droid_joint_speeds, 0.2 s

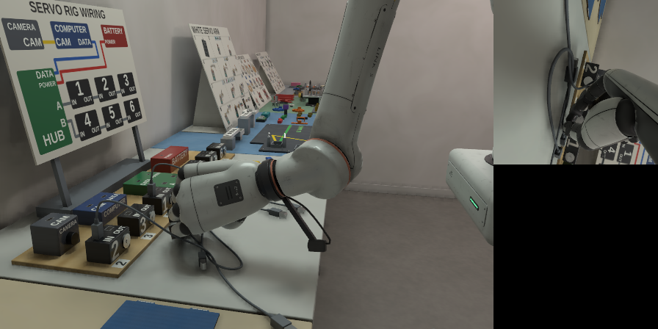R joints -27 41 125 55 -65 -62, 656 119 25, 59 -63 -50, 73 68 0, 0, tips 29 60 175, 30 77 176, 8 53 98, -14 52 85, -30 52 80. Torso joints 584. Base. Camera 396 795 344, 21 -94 -28, -98 -22 1

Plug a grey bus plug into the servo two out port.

[-0.10, 0.01, -0.02, 0.12, -0.01, -0.03, 1.00, 0.000, 0.000, 0.000, 0.000, 0.000, 0.000, 0.000, 0.000, 0.000, 0.000, 0.000, 0.000, 0.000, 0.000, 0.000, 0.000, 0.000, 0.000, 0.00]
